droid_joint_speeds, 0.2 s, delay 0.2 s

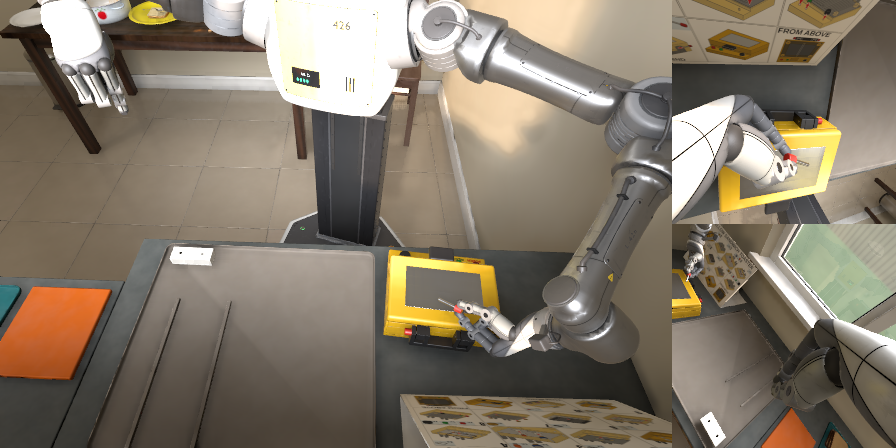R joints 82 91 -46 138 104 -68 33, 485 -223 465, -1 -1 -100, 77 64 -1, 0, tips 17 41 134, 20 54 135, 6 48 74, -11 45 66. L joints 51 81 -69 90 132 -75 58, 492 395 140, -51 -82 -25, -30 -9 95, 1, tips 17 -38 134, 17 -62 135, 7 -48 68, -11 -47 60. Torso joints 724. Base. Camera 908 275 836, -61 -20 -77, -30 95 0

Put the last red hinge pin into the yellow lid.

[0.00, 0.00, 0.00, 0.00, 0.00, 0.00, 0.00, 1.00, 0.000, 0.000, 0.000, 0.000, 0.000, 0.000, 0.000, 0.000, 0.000, 0.000, 0.000, 0.000, -0.20, 0.08, 0.03, -0.34, 0.36, -0.03, 0.14, 1.00, 0.000, 0.000, 0.000, 0.000, 0.000, 0.000, 0.000, 0.000, 0.000, 0.000, 0.000, 0.000, 0.000, 0.000, 0.000, 0.00]
